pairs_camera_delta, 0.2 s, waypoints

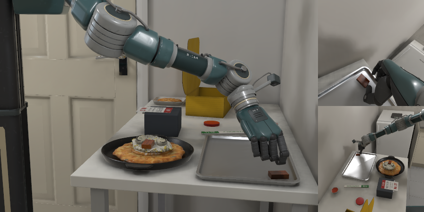R 265 133 976, 19 95 26, 31 19 -93, 20, tips 17 22 106, 17 71 108, 7 43 74, -10 41 66, -21 39 59. Base. Camera 369, 0 -98 -20

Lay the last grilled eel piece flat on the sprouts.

position x=+10 y=+13 z=+7 thumb thumb_x=+0 thumb_y=+0 thumb_z=+0 middle middle_x=+0 middle_y=+0 middle_z=+0 ring ring_x=+0 ring_y=+0 ring_z=+0 little little_x=+0 little_y=+0 little_z=+0 | base forward=+0 left=+0 turn_left=+0.0
